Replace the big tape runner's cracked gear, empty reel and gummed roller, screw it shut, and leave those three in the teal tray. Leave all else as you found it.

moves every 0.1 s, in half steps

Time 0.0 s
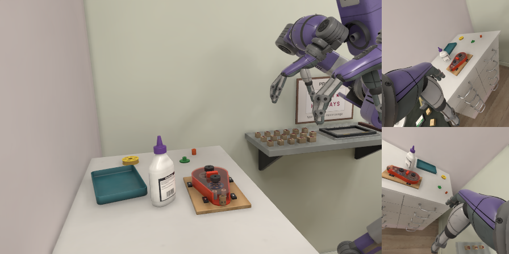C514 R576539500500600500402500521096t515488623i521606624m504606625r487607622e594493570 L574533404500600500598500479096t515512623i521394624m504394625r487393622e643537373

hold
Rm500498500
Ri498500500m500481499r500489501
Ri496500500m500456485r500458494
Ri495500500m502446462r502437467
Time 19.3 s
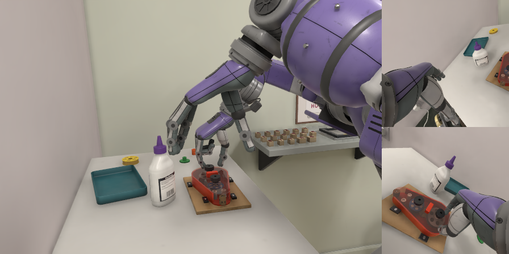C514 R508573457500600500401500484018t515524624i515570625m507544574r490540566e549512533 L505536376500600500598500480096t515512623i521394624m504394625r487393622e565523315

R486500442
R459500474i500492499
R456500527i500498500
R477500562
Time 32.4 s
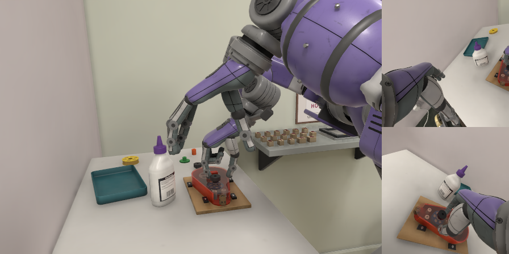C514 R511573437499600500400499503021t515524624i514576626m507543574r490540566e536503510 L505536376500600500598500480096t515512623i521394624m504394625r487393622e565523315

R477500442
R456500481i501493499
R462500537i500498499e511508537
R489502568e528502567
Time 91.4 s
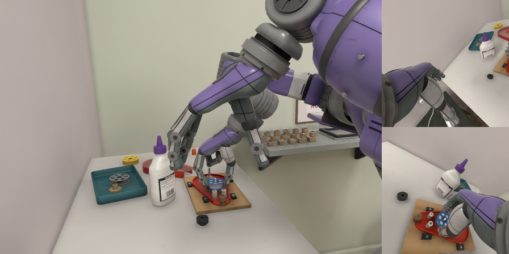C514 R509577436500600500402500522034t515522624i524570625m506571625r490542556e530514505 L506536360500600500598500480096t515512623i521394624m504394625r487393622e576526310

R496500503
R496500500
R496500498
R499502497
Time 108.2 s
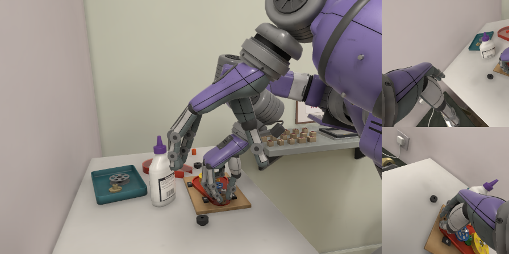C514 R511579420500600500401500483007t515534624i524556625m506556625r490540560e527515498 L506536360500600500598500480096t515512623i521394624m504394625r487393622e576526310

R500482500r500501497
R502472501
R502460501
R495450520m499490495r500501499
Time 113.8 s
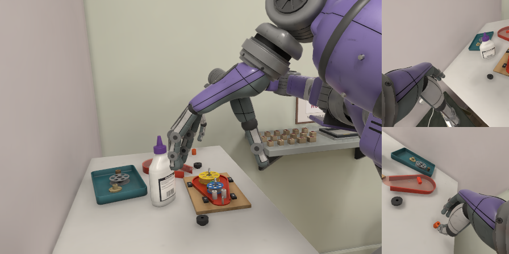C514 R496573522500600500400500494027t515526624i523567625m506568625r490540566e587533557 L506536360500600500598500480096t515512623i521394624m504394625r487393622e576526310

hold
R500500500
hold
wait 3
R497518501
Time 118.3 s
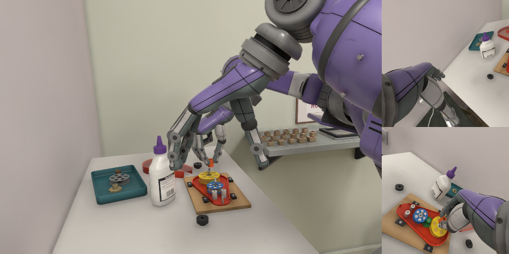C514 R507567447500600500401500487006t515534624i524556626m507555625r490543556e541517526 L506536360500600500598500480096t515512623i521394624m504394625r487393622e576526310

R517506388498496499500e442478392
R515510396e451490399
R515516405499496502500e460500405
R512520430499496502500
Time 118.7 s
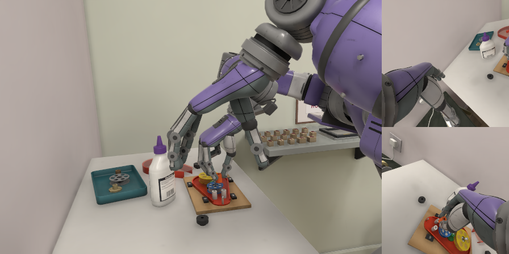C514 R510569426500600500401500485006t515535624i524556626m507555625r490543556e530514505 L506536360500600500598500480096t515512623i521394624m504394625r487393622e576526310

R508520457
R502512481498498499500
R501506494
hold
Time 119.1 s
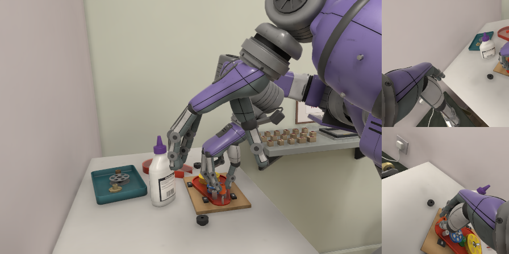C514 R511572420500600500401500483006t515535624i524556626m507555625r490543556e528515500 L506536361500600500598500480096t515512623i521394624m504394625r487393622e576526310

hold
hold
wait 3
R499508502
R499516502
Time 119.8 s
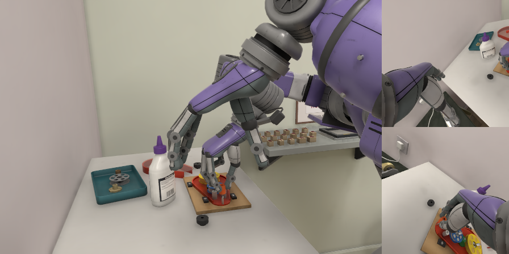C514 R511573420500600499401500483006t515535624i524556626m507555625r490543556e528516500 L506536360500600500598500480096t515512623i521394624m504394625r487393622e576526310

R499518502
R500514500502500501500
R500508500
hold
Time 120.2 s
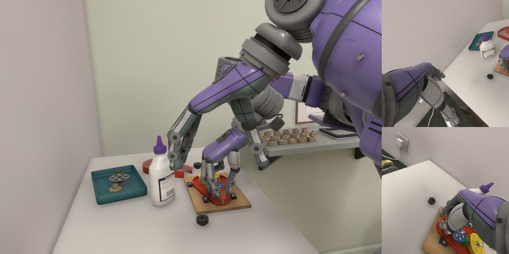C514 R511576420500600500401500483006t515534624i524556626m507555625r490543556e527517499 L506536360500600500598500480096t515512623i521394624m504394625r487393622e576526310

hold
hold
R500510500
R500520500
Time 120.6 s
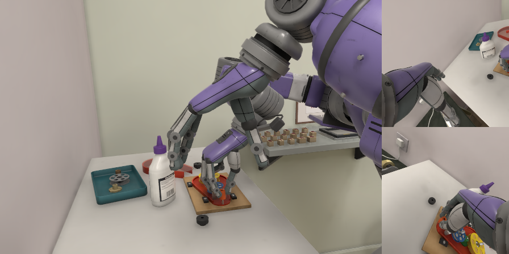C514 R511576420500600500401500483006t515534624i524556626m507555625r490543556e527518499 L506536360500600500598500480096t515512623i521394624m504394625r487393622e576526310

R500520500
R500514500
R500508500
hold
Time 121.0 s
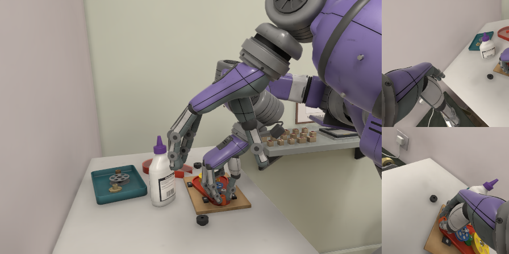C514 R511579420500600500401500483006t515534624i524556626m507555625r490543556e527519499 L506536360500600500598500480096t515512623i521394624m504394625r487393622e576526310

hold
Rt501506498i499497499m500498499
R500502500500498500500t500499500i500499500m500499500
Ri500501500m500501500
R500502500500500500500t500499500i500502500m500502500
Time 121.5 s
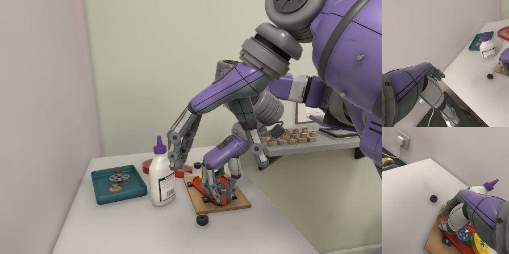C514 R511580420499600500402499482009t515532625i524556626m507555625r490543556e527519499 L506536360500600500598500480096t515512623i521394624m504394625r487393622e576526310

Rt500499500i500503500m500503500
R500498500t500498500i500503500m500504500
R500480500500502500500t500493500i500509500m500510500r500499504
R501462507500504500500t500495500m500508500r500499505
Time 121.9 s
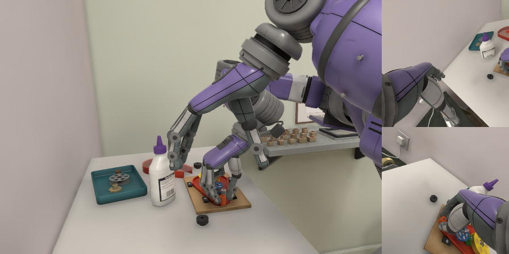C514 R511578420500600500401500483017t515529625i524561626m507561625r490542557e527519499 L506536360500600500598500480096t515512623i521394624m504394625r487393622e576526310

R510452538500512500500t500498500i500505500r500499505
R516454572500522500500r500499505
R503464599500530500500r500499505
R482476605501530498500e539488584
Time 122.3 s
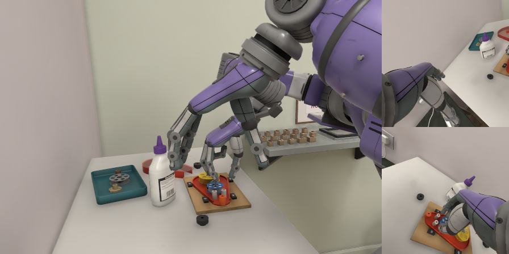C514 R513569433499600500400499496024t515527625i524566626m507566625r490541564e531514509 L506536360500600500598500480096t515512623i521394624m504394625r487393622e576526310

R464486607501530498500e544496584
R454490604500530500500
R445496600500530500500
R437498598502530501500
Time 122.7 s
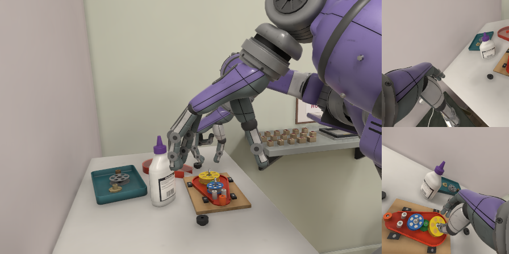C514 R506567452500600499401500515024t515527625i524566626m507566625r490541566e540515525 L506536360500600500598500480096t515512623i521394624m504394625r487393622e576526310

R432504594503530499500
R428506589500530500500
R424508583500530500500
R419508581502532501500e504506506
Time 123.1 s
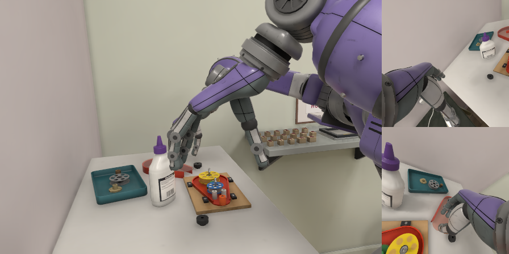C514 R489568473501600499408501538024t515527625i524566626m507566625r490541566e545519532 L506536360500600500598500480096t515512623i521394624m504394625r487393622e576526310

R420508568502530501500
R425508554501530503500
R445508535501530503500
R466504519501528503500
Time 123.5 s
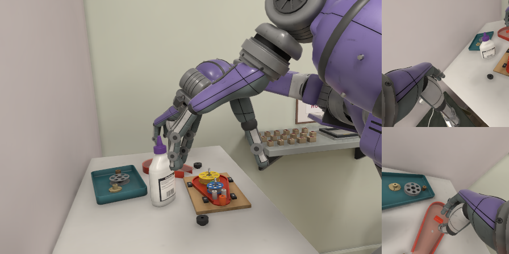C514 R475570485500600500418500557024t515527625i524566626m507566625r490541566e543520530 L506536360500600500598500480096t515512623i521394624m504394625r487393622e576526310

R485502508502518501500
R495500502500508500500
hold
R501500498
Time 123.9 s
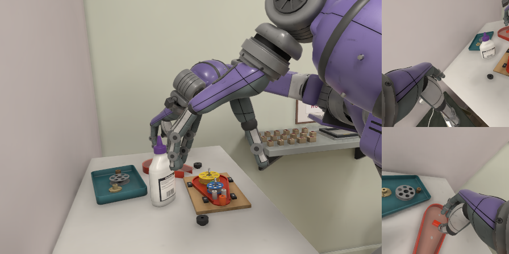C514 R473570486500600500423500564024t515527625i524566626m507566625r490541566e541520528 L506536360500600500598500480096t515512623i521394624m504394625r487393622e576526310

hold
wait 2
R501516498500498500500
R501530498
R500536500500498500500
